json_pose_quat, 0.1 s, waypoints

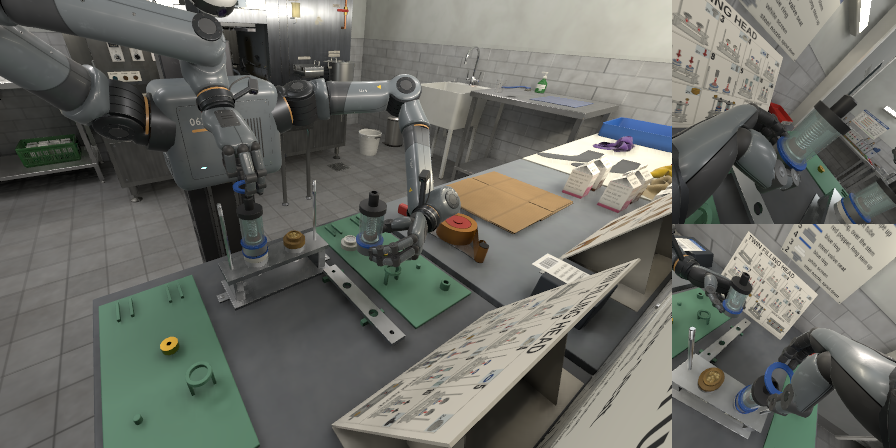R 356 -43 270, 1 1 -100, 100 1 1, 50, tips 16 13 123, 27 79 125, 6 80 124, -13 42 57. L 527 144 157, -41 -89 -21, -91 42 1, 46, tips 17 -14 123, 26 -77 125, 6 -76 124, -14 -43 56. Base. Camera 891 -209 527, -68 49 -55, 56 83 4
{"right": {"position": [0.356, -0.043, 0.270], "rotation": [0.002, 0.704, 0.710, 0.007], "gripper": 0.050, "thumb": [0.016, 0.013, 0.123], "index": [0.027, 0.079, 0.125], "middle": [0.006, 0.080, 0.124], "ring": [-0.013, 0.042, 0.057]}, "left": {"position": [0.527, 0.144, 0.157], "rotation": [0.531, 0.420, -0.655, 0.335], "gripper": 0.046, "thumb": [0.017, -0.014, 0.123], "index": [0.026, -0.077, 0.125], "middle": [0.006, -0.076, 0.124], "ring": [-0.014, -0.043, 0.056]}, "base": [0.000, 0.000, 0.000]}

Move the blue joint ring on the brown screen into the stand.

{"right": {"position": [0.355, -0.046, 0.263], "rotation": [0.004, 0.707, 0.707, 0.005], "gripper": 0.035, "thumb": [0.017, 0.019, 0.123], "index": [0.027, 0.076, 0.124], "middle": [0.006, 0.076, 0.124], "ring": [-0.013, 0.042, 0.058]}, "left": {"position": [0.527, 0.145, 0.158], "rotation": [0.533, 0.418, -0.656, 0.333], "gripper": 0.032, "thumb": [0.021, -0.033, 0.120], "index": [0.025, -0.067, 0.123], "middle": [0.006, -0.068, 0.122], "ring": [-0.013, -0.042, 0.057]}}
